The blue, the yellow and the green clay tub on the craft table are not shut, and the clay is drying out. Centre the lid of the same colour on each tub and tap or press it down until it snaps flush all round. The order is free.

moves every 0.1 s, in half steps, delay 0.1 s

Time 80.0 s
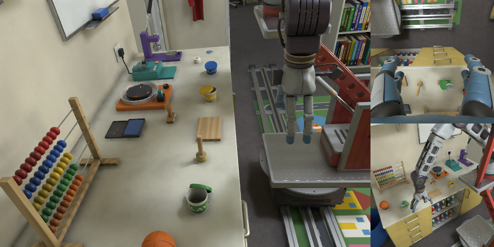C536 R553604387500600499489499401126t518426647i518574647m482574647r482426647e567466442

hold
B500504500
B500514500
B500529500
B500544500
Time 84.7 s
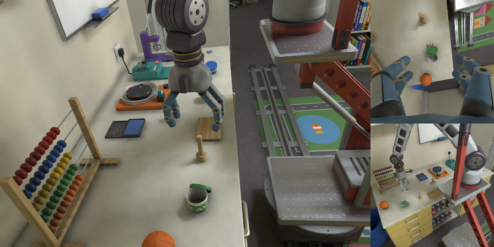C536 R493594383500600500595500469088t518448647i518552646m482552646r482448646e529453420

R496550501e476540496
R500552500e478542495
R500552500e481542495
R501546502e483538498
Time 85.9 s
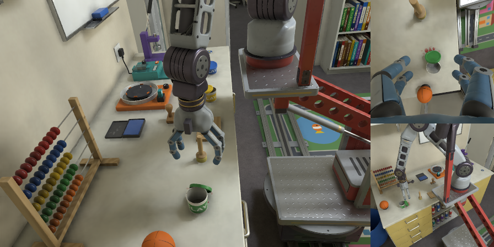C536 R492622383500600500595500469088t518448647i518552646m482552646r482448646e519476419

R504536499e494536502
R504528499e498530507
hold
R503504500
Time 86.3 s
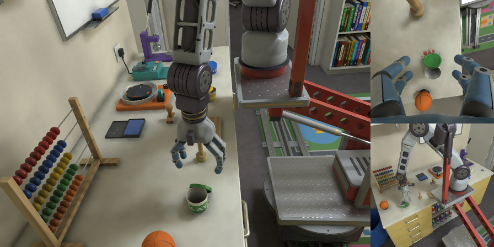C536 R493630383500600500595500469088t518448647i518552646m482552646r482448646e518484419

hold
hold
hold
R497520500t500501500i500499500m500499500r500501500
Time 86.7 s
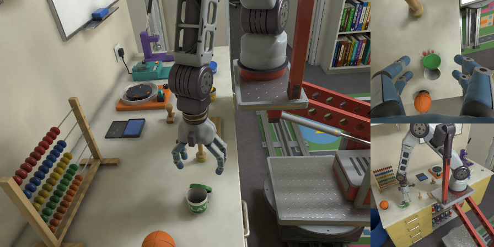C536 R493630383500600500595500469088t518448647i518552646m482552646r482448646e518484419

R494542499
R496562501t500501500
R497566500500498500500i500499500m500499500r500501500
R498564501
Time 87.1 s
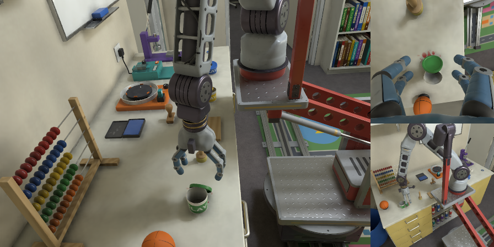C536 R493637383500600500595500469087t518449647i518552646m482552646r482448646e515489415

R500552500
R500538500
R500526500
R500514500
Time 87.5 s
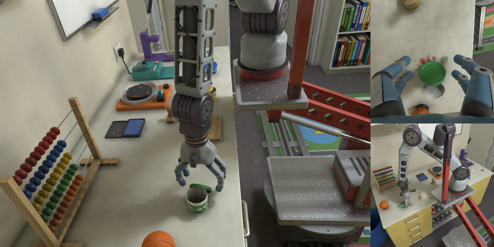C536 R493648383500600500595500470086t518449647i518551646m482551646r482449646e511497409

R500506500
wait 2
Rt500501500i500498500m500498500r500502500
R501498502t500505500i500494500m500494500r500506500
Rt500508500i500491500m500491500r500509500
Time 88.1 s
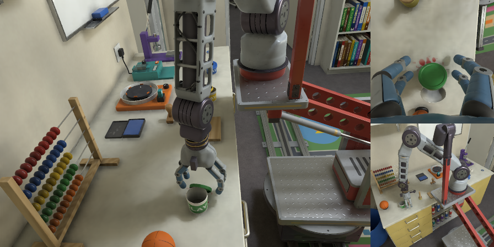C536 R492650383500600500595500470086t518449647i518551646m482551646r482449646e510498408

Rt500510500i500489500m500489500r500511500
Rt500508500i500489500m500489500r500511500
R500498500502500499500t500506500i500488500m500488500r500512500
R497490497513500494500t500506500i500489500m500500501r500500501
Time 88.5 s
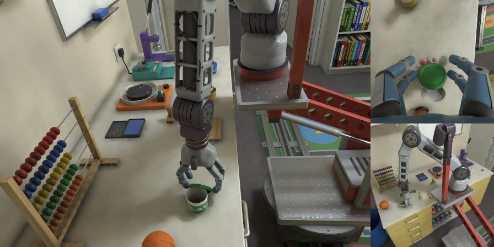C536 R493650383500600500595500470064t518459647i518540646m482540646r482460646e510498408

R498480494528500490500t500508500i500495500m500501500r500499500
R496474493536500490500t500505500i500496500
R496472493538500489500t500505500
R495474491538500489500i500496499m500495499r500505499
